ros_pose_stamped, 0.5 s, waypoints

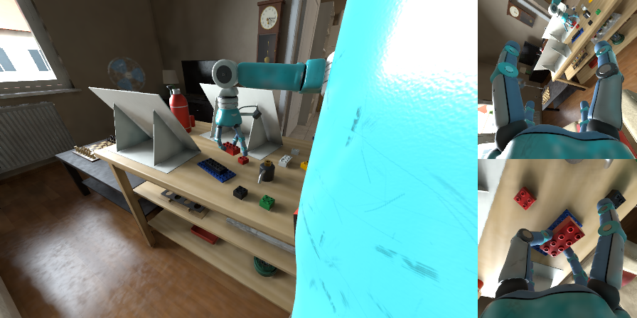R 396 -484 107, 0 1 -100, 29 96 1, 25, tips 0 -18 122, 75 0 122, 0 21 123, -76 0 122. L 421 310 407, 13 -96 -26, -96 -7 -26, 126, tips 0 73 123, 73 0 123, 0 -73 123, -73 0 123. Base. Head -60 30. Camera 122 -78 339, 44 -75 -50, -86 -51 0
right_pose: {position: {x: 0.3961, y: -0.4836, z: 0.1069}, orientation: {x: -0.149, y: -0.989, z: -0.004, w: 0.003}}
right_gripper: {position: 0.0248}
right_thumb: {thumb_x: 0.0000, thumb_y: -0.0177, thumb_z: 0.1221}
right_index: {index_x: 0.0753, index_y: 0.0000, index_z: 0.1219}
right_middle: {middle_x: 0.0000, middle_y: 0.0206, middle_z: 0.1226}
right_ring: {ring_x: -0.0761, ring_y: 0.0000, ring_z: 0.1218}
left_pose: {position: {x: 0.4208, y: 0.3103, z: 0.4067}, orientation: {x: 0.524, y: -0.595, z: 0.509, w: 0.335}}
left_gripper: {position: 0.1261}
left_thumb: {thumb_x: 0.0000, thumb_y: 0.0727, thumb_z: 0.1231}
left_index: {index_x: 0.0728, index_y: 0.0000, index_z: 0.1231}
left_middle: {middle_x: 0.0000, middle_y: -0.0728, middle_z: 0.1231}
left_ring: {ring_x: -0.0728, ring_y: 0.0000, ring_z: 0.1231}
base: {forward: 0.0000, left: 0.0000, turn_left: 0.000}
head: {pan: -1.041, tilt: 0.528}

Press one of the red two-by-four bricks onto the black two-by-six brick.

right_pose: {position: {x: 0.4238, y: -0.4576, z: 0.0599}, orientation: {x: -0.144, y: -0.990, z: -0.007, w: 0.000}}
right_gripper: {position: 0.0100}
right_thumb: {thumb_x: 0.0000, thumb_y: 0.0063, thumb_z: 0.1081}
right_index: {index_x: 0.0756, index_y: 0.0000, index_z: 0.1220}
right_middle: {middle_x: 0.0000, middle_y: -0.0154, middle_z: 0.0956}
right_ring: {ring_x: -0.0751, ring_y: 0.0000, ring_z: 0.1218}
left_pose: {position: {x: 0.4209, y: 0.3103, z: 0.4067}, orientation: {x: 0.523, y: -0.596, z: 0.509, w: 0.335}}
head: {pan: -1.040, tilt: 0.528}
